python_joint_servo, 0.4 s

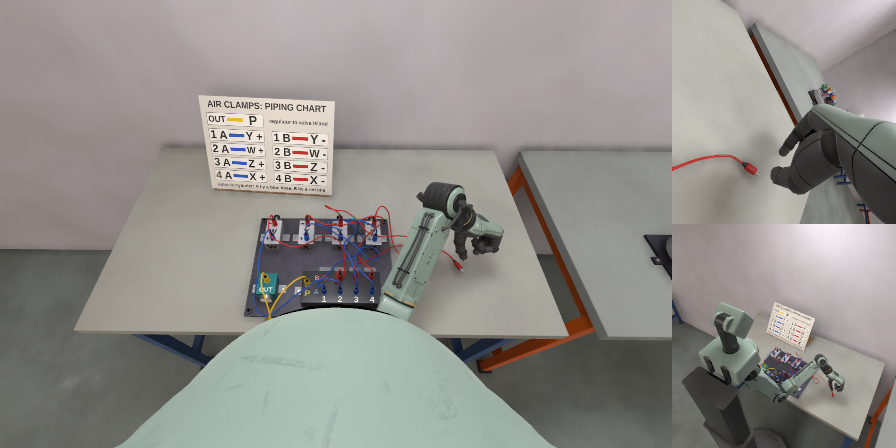R joints 28 18 101 -36 -95 24, 495 -366 91, -28 -13 -95, 35 -94 2, 10, tips 20 35 149, 21 77 150, 8 53 90, -13 48 80. Torso joints 703. Base. Head 0 56. Camera 101 0 811, 56 0 -83, 0 -100 0
arm.servo_j([0.497, 0.309, 1.764, -0.636, -1.663, 0.418])
arm.gripper.move(0.010)
arm.move_thumb(0.020, 0.035, 0.149)
arm.move_index(0.021, 0.077, 0.150)
arm.move_middle(0.008, 0.053, 0.090)
arm.move_ring(-0.013, 0.048, 0.080)
torso.move(0.703)
base.move(0.000, 0.000, 0.000)
head.move(0.001, 0.977)

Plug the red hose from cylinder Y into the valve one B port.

arm.servo_j([0.438, 0.345, 1.627, -0.776, -1.674, 0.423])
arm.move_middle(0.008, 0.052, 0.090)
